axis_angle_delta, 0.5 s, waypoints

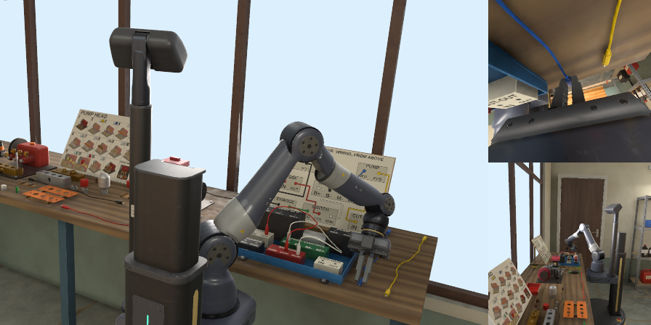R 275 -364 31, -60 1 -80, -5 -100 3, 10. Base. Camera -979 -548 674, 88 40 -26, 43 -90 7

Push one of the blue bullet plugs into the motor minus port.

position: 5.2 -11.6 13.1; rotation: -0.39 -0.92 -0.07 35.0; gripper: 0.0
base: 0.0 0.0 0.0
